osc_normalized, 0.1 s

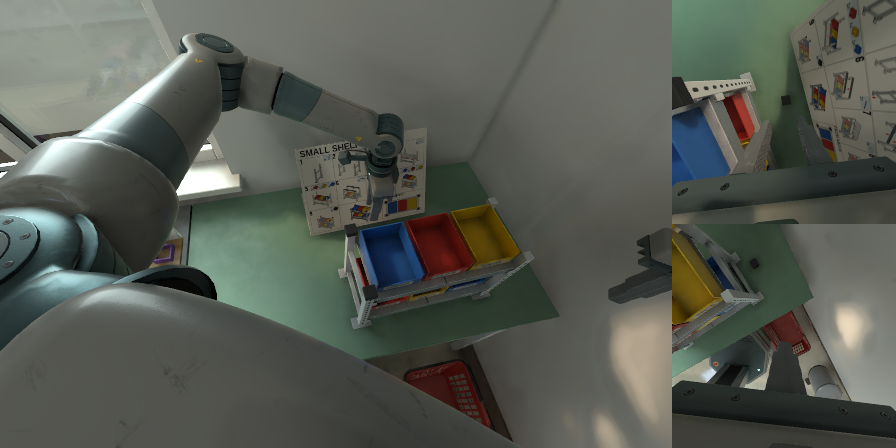R 505 -362 348, 0 1 -100, 0 -100 -1, 0. L 575 148 205, -1 0 -100, 85 53 -1, 43. Base. Head 27 58. Camera 118 30 870, 47 24 -85, 45 -89 0

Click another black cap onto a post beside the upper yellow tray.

[0.000, 0.000, 0.000, 0.000, 0.000, 0.000, 1.00, 0.002, 0.003, -0.149, 0.000, 0.000, 0.000, 0.33, 0.000, 0.000, 0.000, 0.000, 0.000]
